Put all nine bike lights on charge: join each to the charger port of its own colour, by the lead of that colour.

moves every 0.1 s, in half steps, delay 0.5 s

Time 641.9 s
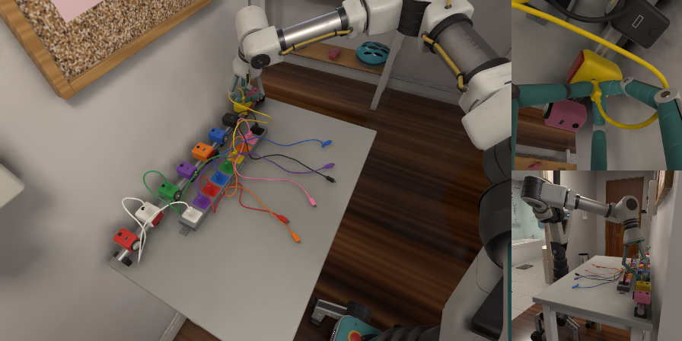C552 R483648443484594530413472540000t500491694i505503699m499504699e585563406

R509512505
R510514503500504498500
R510516501500510498500
R510518499500516498500
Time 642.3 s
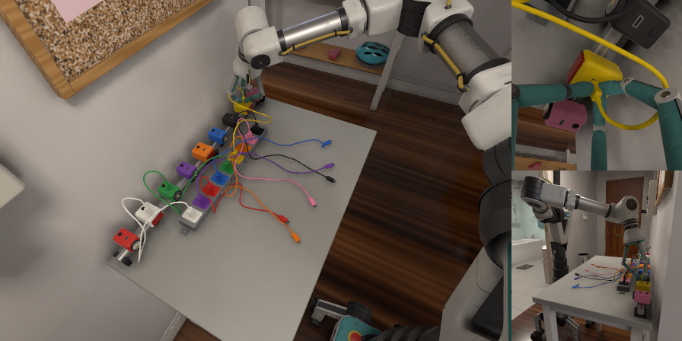C552 R483648443484594530413472540000t500491694i505503699m499504699e585563406

R510520499499518496500
R510520501499508496500e494504499
R510522501499494496500e502502500
R512522500500484498500t500532486
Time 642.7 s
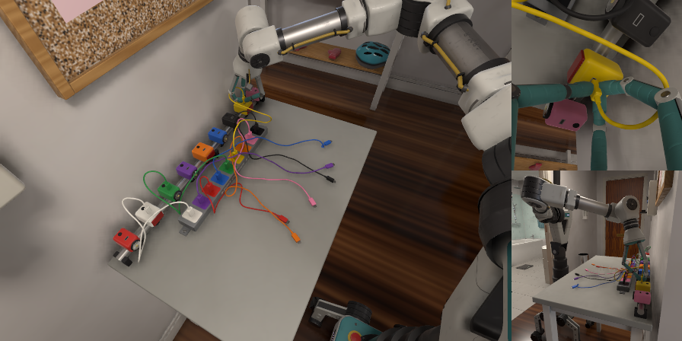C552 R484648444484594530413473541000t500491694i505503699m499504699e585563406

R512522500498482498500
R512522500497492496500
R510522501497506496500
R510520501499510496500
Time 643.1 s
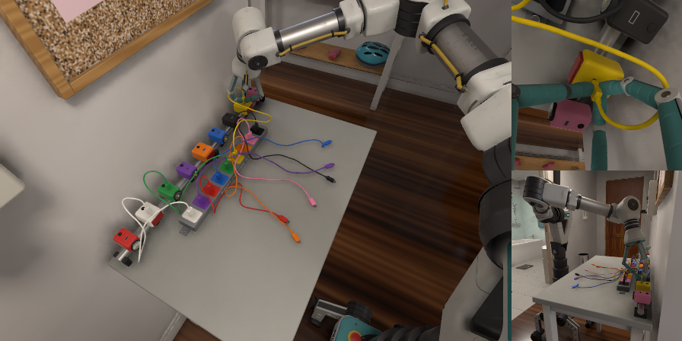C552 R484648444487594531416472547000t500491694i505504699m500504699e583563405

hold
hold
hold
R510522501497506496500
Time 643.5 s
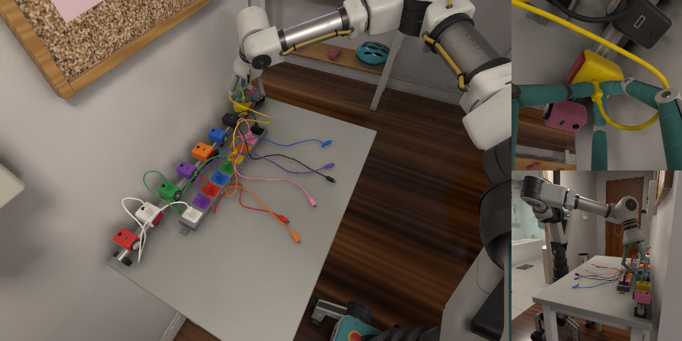C552 R484648443484594530413472540000t500492694i505504699m499505699e585563406

R510522503497508496500
R510524503497510496500
hold
R512526500499498496500
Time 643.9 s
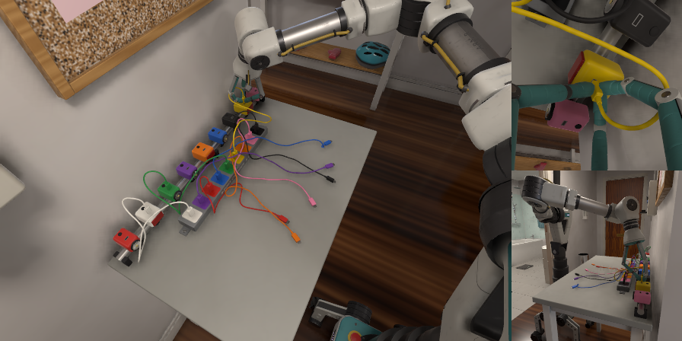C552 R484648443485594531414472543000t500492694i505504699m499505699e584563406

R512526500500490498500
hold
R510526501499496496500
R510526501499502496500
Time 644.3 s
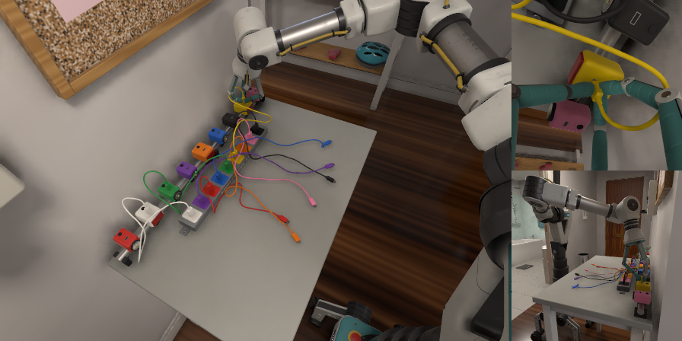C552 R484648444486594531416473547000t500492693i505504699m500505699e583563405

hold
hold
hold
hold
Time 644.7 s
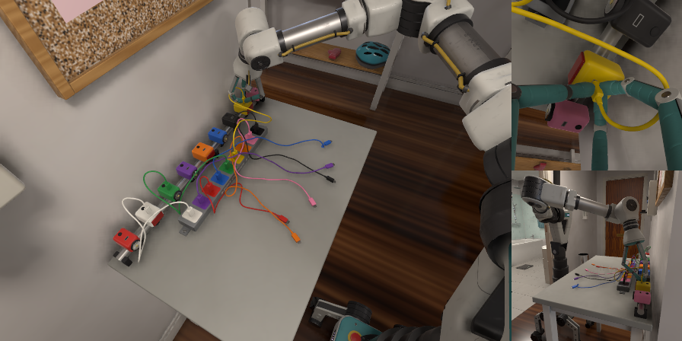C552 R484648443484594530414472543000t500492693i505504699m500505699e584563406

hold
R504506499t500528488i453471466m544470467
R500494498t500514497i473483484m523482485
R498492498t500497504i499498497m496497498
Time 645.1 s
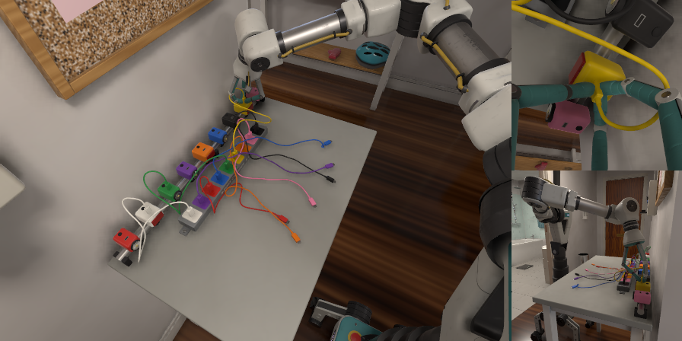C552 R484649444485594531414472544000t500492693i505504699m499505699e584564406

R500492498t500492505i509504500m486504500
Rt500493504
R501492496t500495503i509504502m489503502
R501486496t500496502m497501501
R501478496i503502501
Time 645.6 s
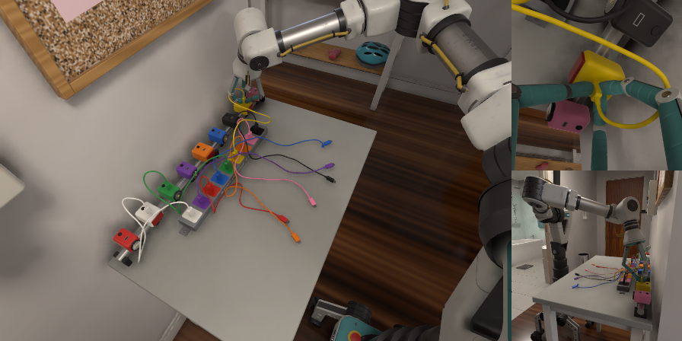C552 R484649444486594530414473544002t500490695i506504699m499505699e584563406

R503466495t500500499i502501500
R507454493t500500499i503502500m499501500
R516440488i503502499e518478497
R529432480e528472498
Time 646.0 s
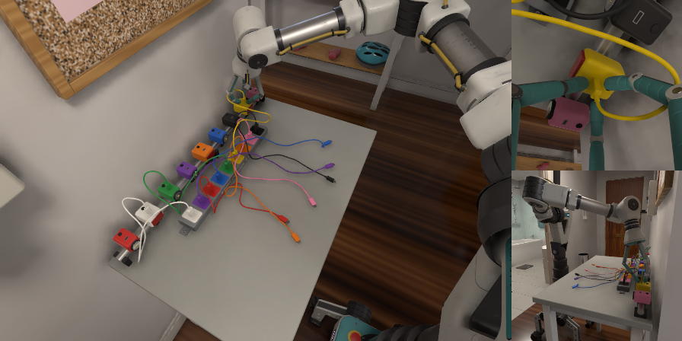C552 R484648444487594530414474544022t500483700i515508700m485509699e583563406

R550428466497496496500
R566434454493492493500i499500500
R576446451488484486500i498499500
R576460453485478478500
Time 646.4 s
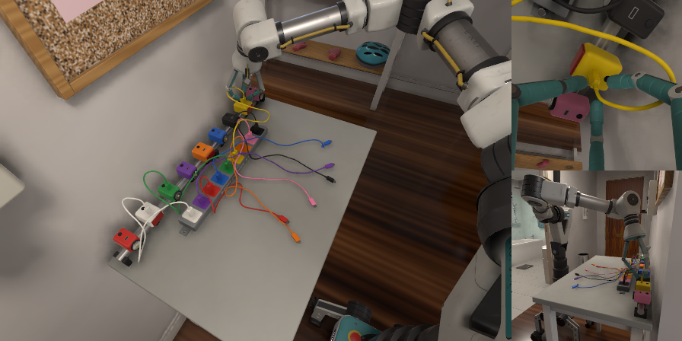C552 R484642444486594530414473544025t500481700i517510700m484509700e584562405

R572472455482474472500
R568478456482472470500
R568484456484472470500e510492499
R568488456485472470500e506488497
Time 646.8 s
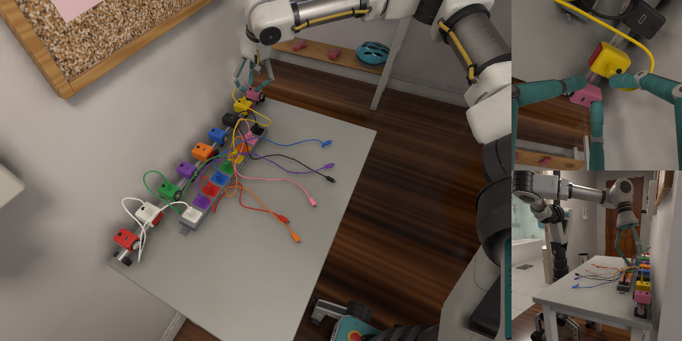C552 R493631438487595528412476542027t500481700i518511699m484510700e592557405

R568494454487472469500
R568498454487474468500
R568500454489474467500
R570504453491472467500
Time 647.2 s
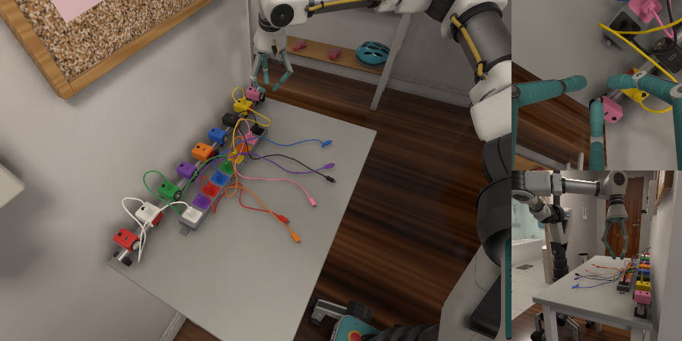C552 R506627430499598518405493529026t500481700i517510699m484510700e598556405

R570508453493472467500
R570514455493472467500e506504501
R568518456495472466500e500500500
R568522456497472466500
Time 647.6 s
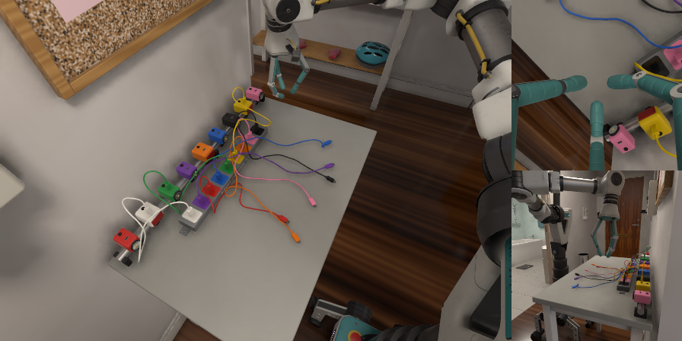C552 R519626423514598511402512513026t500481700i517510699m484510700e601555405

R566528456499472466500
R567534458499474466500
R565540460501474467500
R561546463503474467500
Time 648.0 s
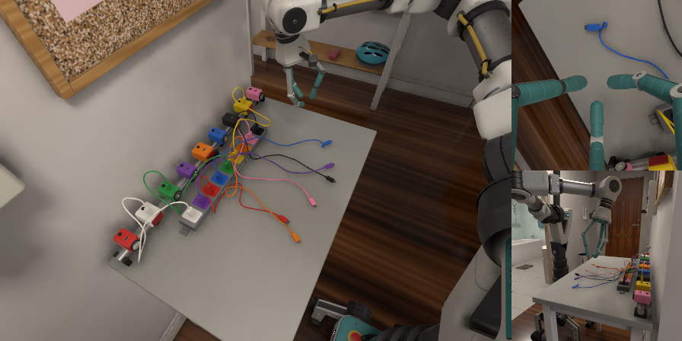C552 R532628415531594511405531496026t500481700i517510699m484510700e602555405

R556554468505472467500
R551560472506472469500e472516504
R542564482506476471500
R532564487505480477500
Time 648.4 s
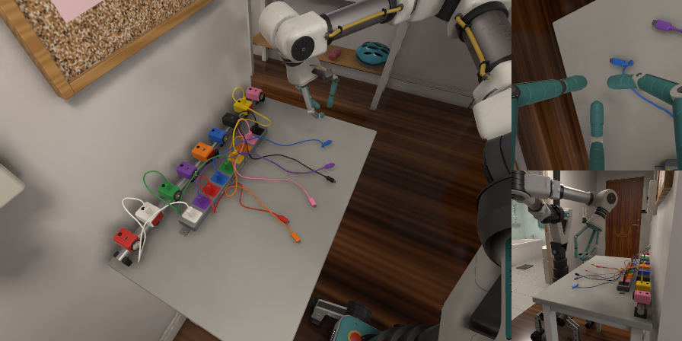C552 R545633409547587517415549481026t500481700i517510699m484510700e602556405

R521558495506484483500
R512548500504488489500
R508530501503494493500
hold
